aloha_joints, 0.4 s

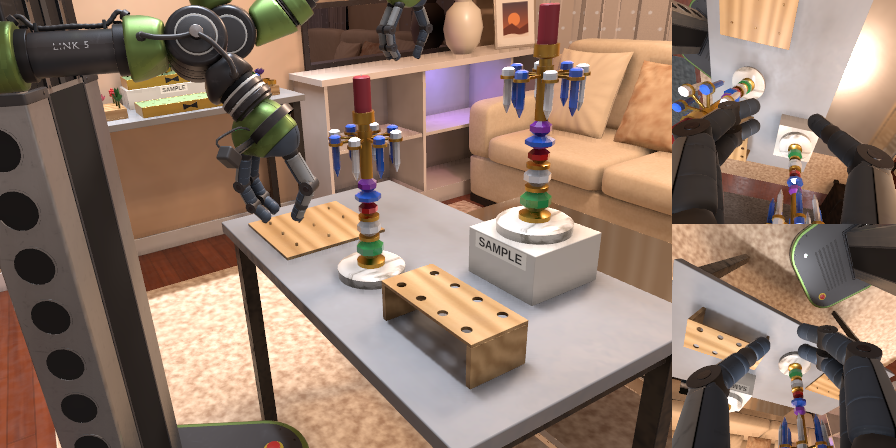R joints -16 -41 129 -24 -54 -127, 282 -180 269, 7 16 -99, -91 42 0, 27, tips 0 -23 146, 12 21 147, -12 21 146. L joints 8 7 118 -16 -92 -158, 506 307 414, -7 -4 -100, 81 58 -8, 48, tips 0 33 145, 12 -32 147, -12 -32 147. Torso joints 827. Base. Camera 379 -888 538, -3 92 -39, 100 1 -7
[0.141, 0.122, 2.054, -0.273, -1.611, -2.760, 0.38, 0.000, 0.033, 0.145, 0.012, -0.032, 0.147, -0.012, -0.032, 0.147, -0.282, -0.708, 2.249, -0.411, -0.936, -2.219, 0.21, 0.000, -0.023, 0.146, 0.012, 0.021, 0.147, -0.012, 0.021, 0.146, 0.827, 0.000, 0.000, 0.000]

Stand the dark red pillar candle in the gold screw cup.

done
